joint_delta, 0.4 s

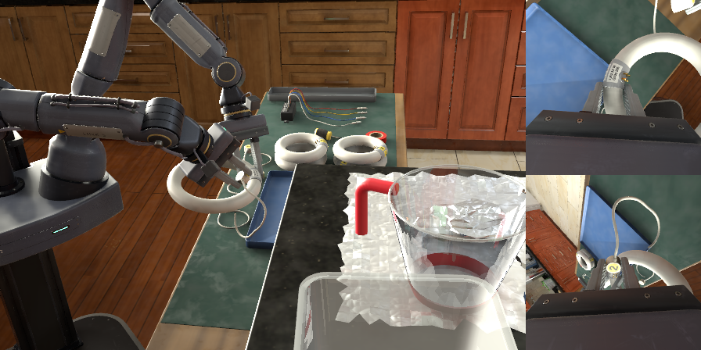R joints -42 74 8 37 11 55 46, 497 360 235, -3 67 -74, -14 -74 -66, 24. L joints 63 9 22 111 10 34 117, 398 445 172, 45 -12 -89, -17 -98 5, 33. Torso joints 505. Camera 1408 -173 824, -73 47 -49, 57 82 -6

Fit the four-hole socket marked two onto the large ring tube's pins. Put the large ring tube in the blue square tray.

R461472498596502421528476 L501500500499502502499467
